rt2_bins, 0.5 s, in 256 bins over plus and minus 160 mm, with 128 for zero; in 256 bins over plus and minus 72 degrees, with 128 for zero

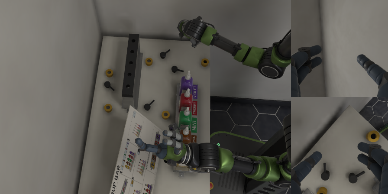R 480 -396 146, -12 -27 -95, -86 51 -4, 65, tips 0 -41 146, 12 40 147, -12 40 147. L 462 322 692, 45 12 88, 85 23 -47, 63, tips 0 41 146, 12 -40 147, -12 -40 146. Base. Camera 393 579 1548, 13 -39 -91, -96 -29 -1

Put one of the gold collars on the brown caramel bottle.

0 83 141 103 140 118 109 150 128 131 128 128 125 128 128 125 128 128 128 128 128 128 128 127 128 128 128 128 128 128 128 128 128 128 128 128
